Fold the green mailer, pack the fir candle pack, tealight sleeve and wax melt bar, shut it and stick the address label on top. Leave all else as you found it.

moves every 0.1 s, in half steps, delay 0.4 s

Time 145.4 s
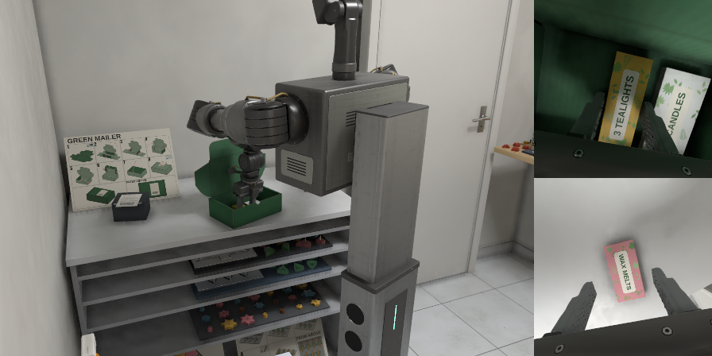C520 R548666711479598500498500600072e613564701 L475681649486598516575500566046e449580602

L494406458498506499500
L475434430493512498500
L452466404491520498500
L444486392489524497500
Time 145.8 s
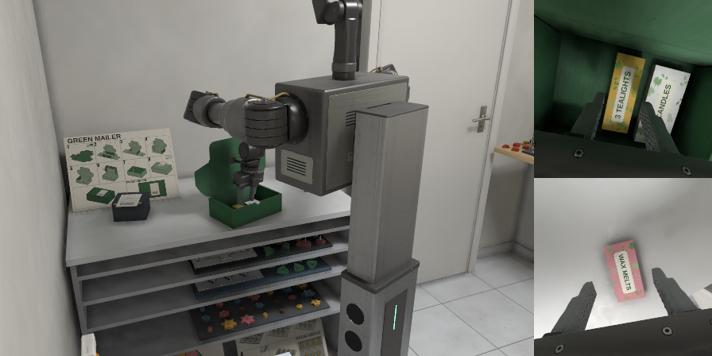C520 R548666711479598500498500600072e613564701 L476667648486598516575500566046e447572602

L438496385489528497500
L439498387488530495500e421484413
L437500388488532495500
L435500388488534495500
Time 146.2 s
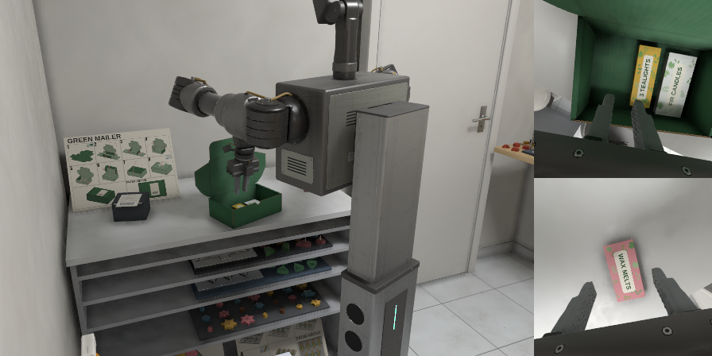C520 R548666711479598499498500600072e613564701 L471656634488598514581502558024e438560595

L433500389488538493500
L434500393487538491500
L444500404488536493500
L456498424490530495500e470488423
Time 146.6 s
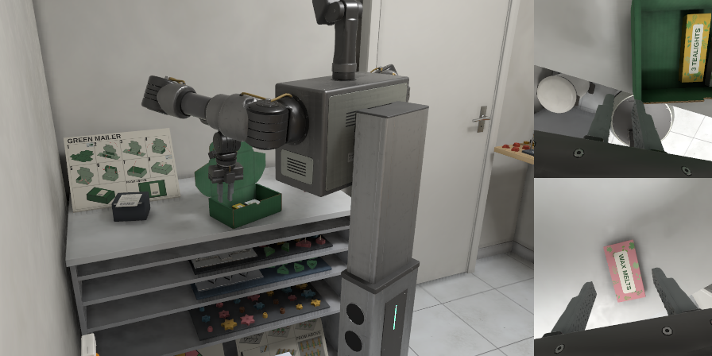C520 R548666711479598500498500600072e613565701 L458655613493599509591503541024e422557578

L476498455493518498500e482490453
Le492496481
L499500498
hold
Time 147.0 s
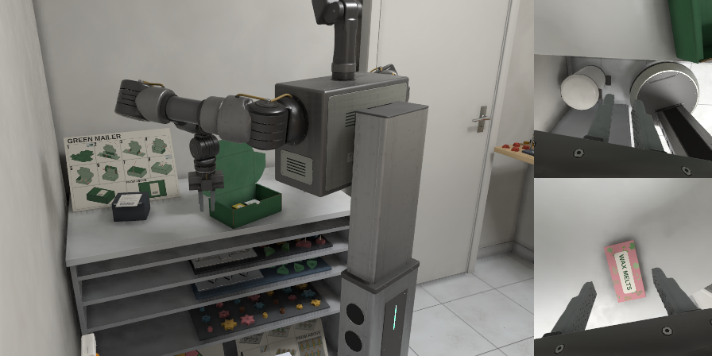C520 R547666711479598500498500600072e613565701 L446655593499600502599501517024e410557557

L500500500500500500500
R500510500
R500532500500498500500
R498556501
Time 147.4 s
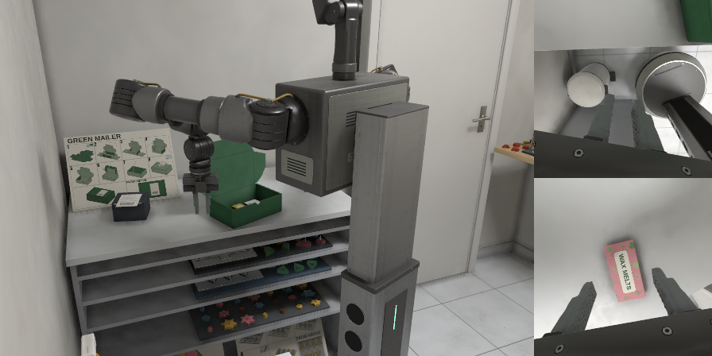C520 R548666711479598500498500600072e613565701 L444655589500600500599500511024e408556551

R498570501500498500500
R498564501e489548499
R500546500
R502524499
